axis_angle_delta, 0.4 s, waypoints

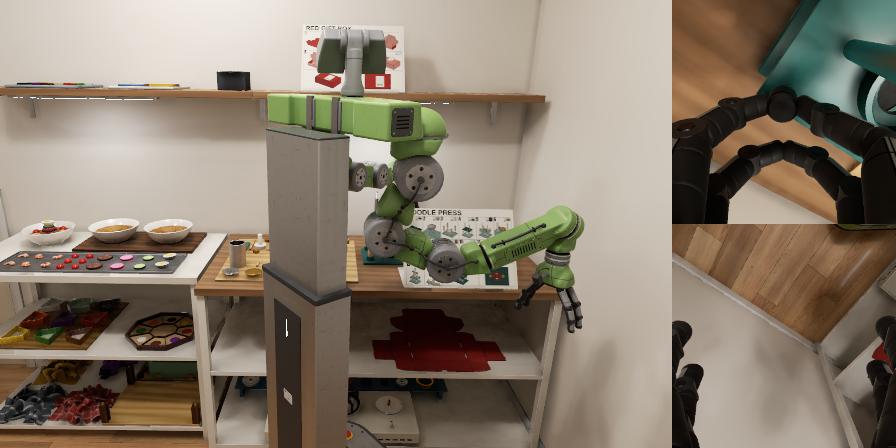R 379 -423 926, 0 0 -100, 0 100 0, 126, tips 18 -74 147, 18 74 147, -18 74 147, -18 -74 147. L 664 404 939, 0 0 -100, -100 2 0, 14, tips 18 13 146, 18 -16 146, -18 -5 142, -18 5 142. Base. Camera -741 -979 1522, 57 77 -30, 81 -59 1

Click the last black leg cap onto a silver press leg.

right position: 0.0 0.0 0.0
left position: -0.2 0.1 -0.2; rotation: -0.32 -0.94 -0.07 0.1; gripper: 0.0; thumb: 0.0 -2.6 -1.4; index: 0.0 3.8 -2.2; middle: 0.0 2.4 -1.5; ring: 0.0 -2.4 -1.5
base: 0.1 0.0 0.0
